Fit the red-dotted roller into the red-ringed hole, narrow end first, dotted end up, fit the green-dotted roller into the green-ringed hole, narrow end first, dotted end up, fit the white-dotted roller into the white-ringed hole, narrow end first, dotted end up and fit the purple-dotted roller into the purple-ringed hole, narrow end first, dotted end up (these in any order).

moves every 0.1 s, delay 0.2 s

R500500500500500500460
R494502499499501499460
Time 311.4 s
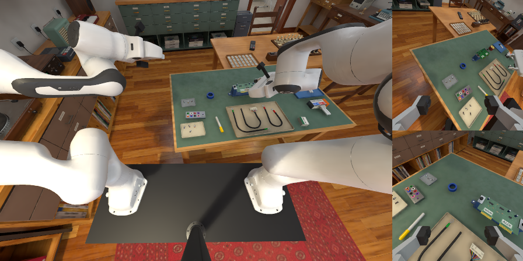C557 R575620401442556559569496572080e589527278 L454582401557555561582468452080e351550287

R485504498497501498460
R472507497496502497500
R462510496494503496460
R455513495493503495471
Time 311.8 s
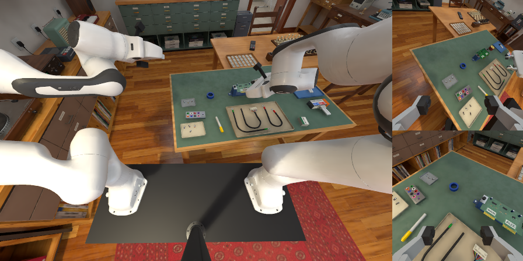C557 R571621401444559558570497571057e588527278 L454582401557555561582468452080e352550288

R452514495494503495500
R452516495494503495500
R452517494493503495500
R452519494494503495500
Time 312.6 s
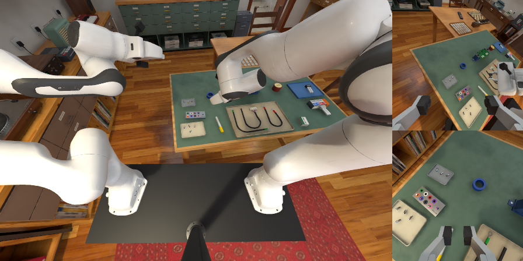C557 R530635396459577549576499565017e579527296 L454582401557555561582468452080e352550287

R464531496494502496500
R473532497495502496500
R482530498496502497500
R489524498497501498500
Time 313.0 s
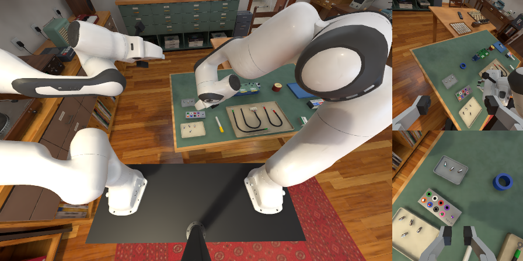C557 R513648394467584543579500561017e569533314 L454582401557555561582468452080e352550287

R495517499
R498509500500500500500
R500504500
hold
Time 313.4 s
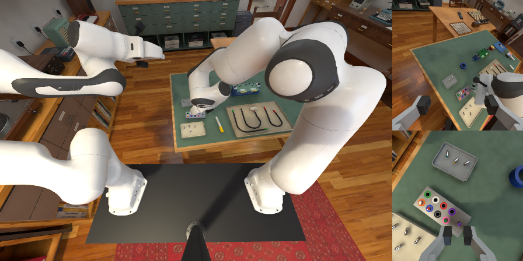C557 R509658394470586541580500560017e559539319 L454582401557555561582468452080e352550287

R500501500
hold
hold
R501502500
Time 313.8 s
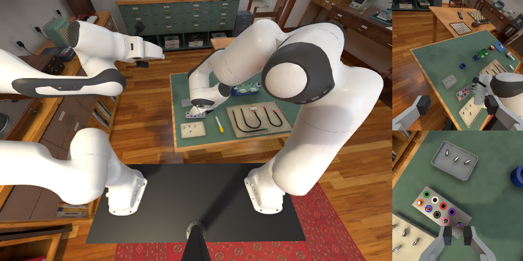C557 R509659394470586541580500560017e557539319 L454582401557555561582468452080e352550288

R503513499
R504523499
R503522500
R501516501
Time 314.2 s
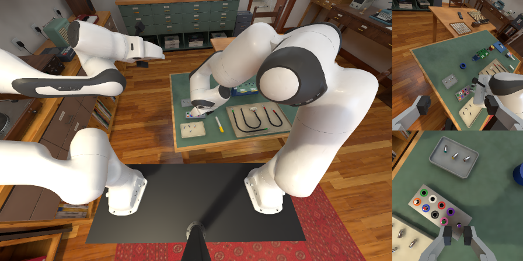C557 R510663393470586541580500560017e555540318 L454582401557555561582468452080e352550288

R500510500
R500507499
R500504499
R500503499
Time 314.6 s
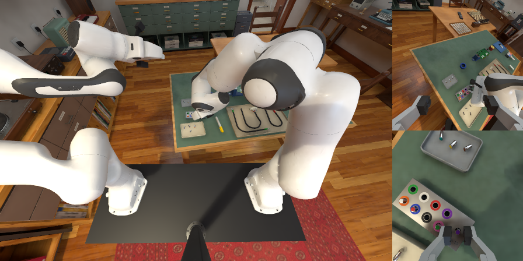C557 R510669394470586541580500560017e549544318 L454582401557555561582468452080e352550287

hold
hold
R500500500499500500483
hold
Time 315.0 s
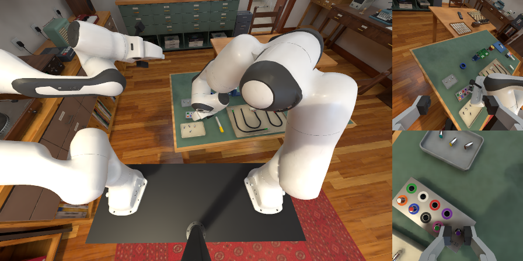C557 R510670393470586541580500560017e548544318 L454582401557555561582468452080e351550287

hold
hold
hold
hold
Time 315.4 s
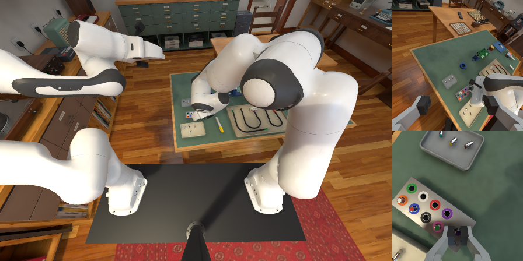C557 R510670393470586540580500560007e548544319 L454582401557555561582468452080e352550288

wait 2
R500497500
R500494500
R500491500
R498491501
R485492506
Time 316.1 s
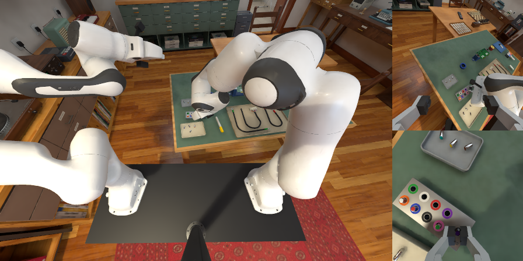C557 R510669393470586540580500560007e549543319 L454582401557555561582468452080e351550288

R475496510
R481501507
R493503503 L500500500
R499503501
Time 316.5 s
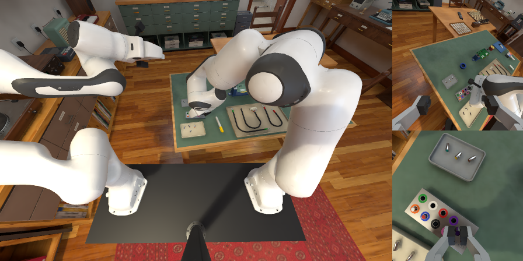C557 R505666395470587540580500560007e550544321 L454582401557555561582468452080e352550287

R500503500501500500500
hold
hold
hold
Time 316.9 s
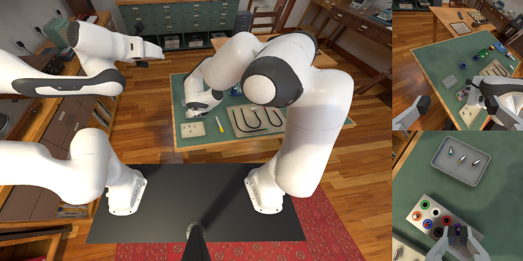C557 R503667396470586541580500560007e548545321 L454582401557555561582468452080e351550287

R500500500
hold
R500502500
R500505500
R500506500
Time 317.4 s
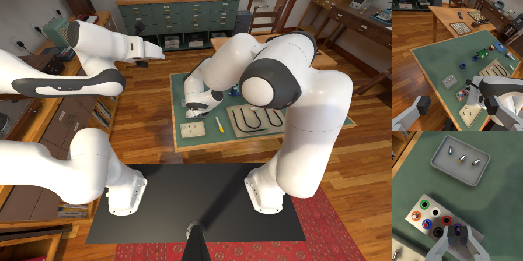C557 R503667396470586541580500559007e548546321 L454582401557555561582468452080e351550287

R500505500
R500504500
R500503500
R501502500
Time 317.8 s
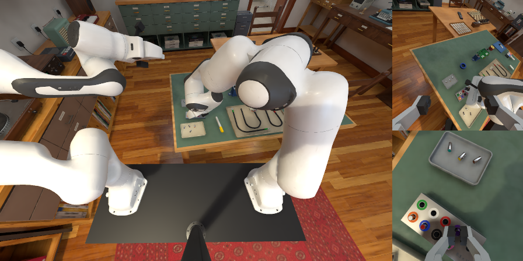C557 R503670396470586541580500560007e546547321 L454582401557555561582468452080e351550287

hold
R500501500
hold
R500501500500500500510
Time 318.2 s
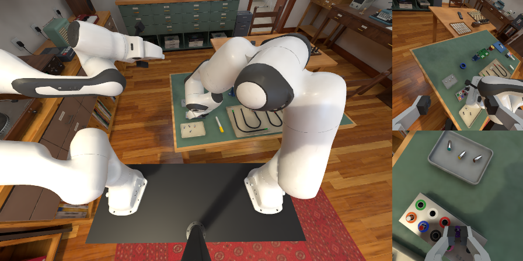C557 R503670396470586541580500559007e545547321 L454582401557555561582468452080e351550287

hold
hold
hold
R499499500
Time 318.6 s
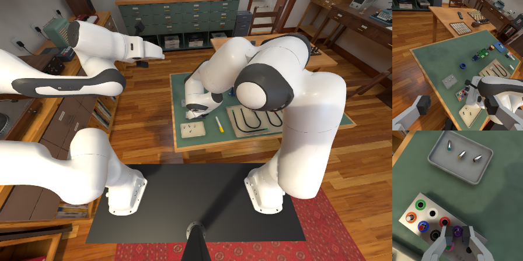C557 R503671396470586541580500559017e545547321 L454582401557555561582468452080e351550287

R500495500
R500490498
R501490489
R500493480
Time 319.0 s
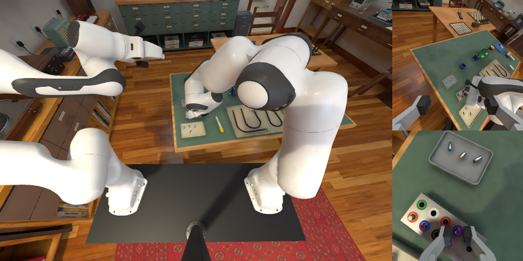C557 R503669396470586541580500560017e546547321 L454582401557555561582468452080e351550287

R500499484
R500502496
R501505501
R500504499
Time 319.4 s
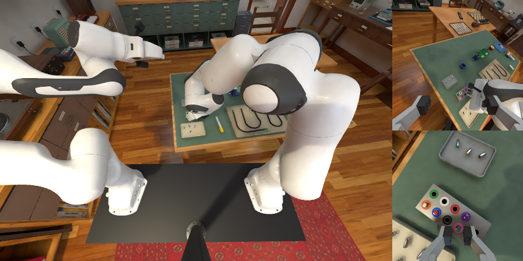C557 R503667390470586541580500559017e547544316 L454582401557555561582468452080e351550288

hold
hold
R500500501
hold
R500501500
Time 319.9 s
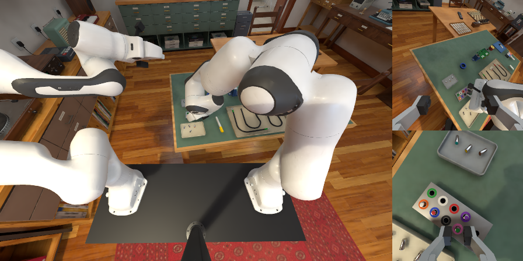C557 R503668390470586541580500559017e545544316 L454582401557555561582468452080e351550287

R500503500
R500506500
R500505500
R500503500
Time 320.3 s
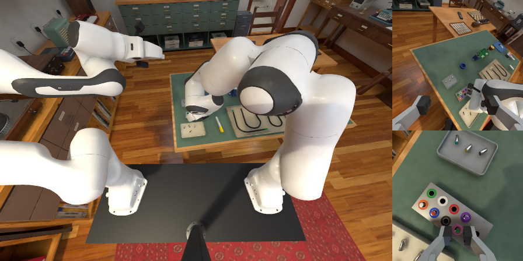C557 R503669390470586541580500559017e545545316 L454582401557555561582468452080e351550287

hold
R500501500
R500500500500500500483
R500500500
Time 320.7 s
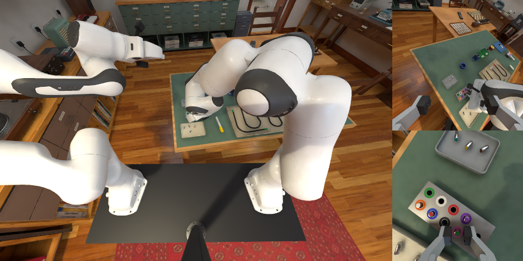C557 R503671390470586541580500559017e544546316 L454582401557555561582468452080e351550287

hold
hold
hold
hold
hold
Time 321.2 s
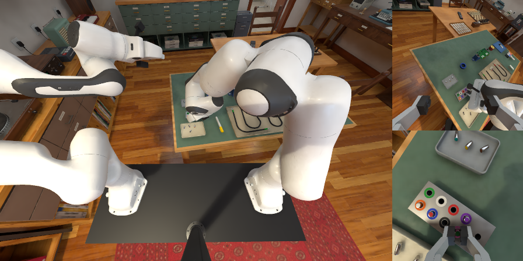C557 R503671390470586541580500559007e544546316 L454582401557555561582468452080e351550287

hold
R500497500
R500493500
R500490500
R498490500
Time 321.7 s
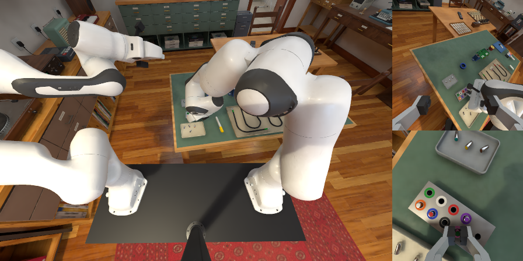C557 R503670390470586541580500559007e544545316 L454582401557555561582468452080e352550287

R490491503
R480494506
R471497509
R468499510
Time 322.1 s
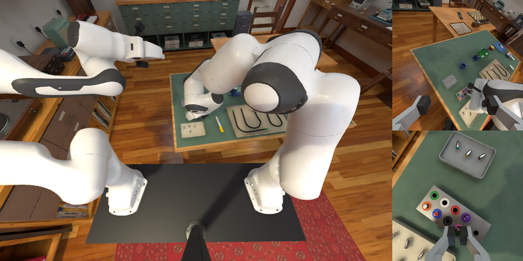C557 R501666391470586541580500559007e547544317 L454582401557555561582468452080e351550288

R470502509
R476504507
R487504504
R496503502
